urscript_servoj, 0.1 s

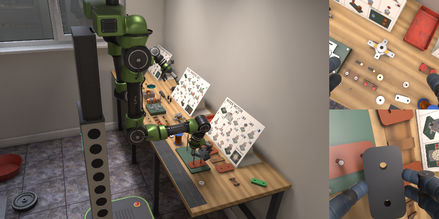R joints 6 -7 103 10 -107 -4, 466 -200 123, 50 15 -85, 87 -10 49, 41, tips 0 -28 145, 12 30 147, -12 31 146. L joints 31 0 132 47 -105 98, 476 367 346, 41 13 -90, 41 -91 6, 108, tips 0 63 145, 12 -62 147, -12 -62 147. Torso joints 759. Base. Camera -198 -1322 1074, 31 83 -47, 94 -34 3
servoj([0.0973, -0.1238, 1.8042, 0.1798, -1.8679, -0.0696]) # right
rq_move(173) # right
set_thumb([0.000, -0.028, 0.145]) # right
set_index([0.012, 0.030, 0.147]) # right
set_middle([-0.012, 0.031, 0.146]) # right
servoj([0.5456, 0.0083, 2.2962, 0.8280, -1.8350, 1.7188]) # left
rq_move(37) # left
set_thumb([0.000, 0.063, 0.145]) # left
set_index([0.012, -0.062, 0.147]) # left
set_middle([-0.012, -0.062, 0.147]) # left
set_torso([0.759])
set_base([0.000, 0.000, 0.0000])

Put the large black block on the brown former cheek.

servoj([0.1217, -0.1277, 1.8030, 0.3282, -1.8734, 0.1246]) # right
rq_move(203) # right
set_thumb([0.000, -0.014, 0.141]) # right
set_index([0.012, 0.015, 0.143]) # right
set_middle([-0.012, 0.021, 0.144]) # right
set_thumb([0.000, 0.064, 0.146]) # left
set_base([0.000, 0.000, 0.0001])
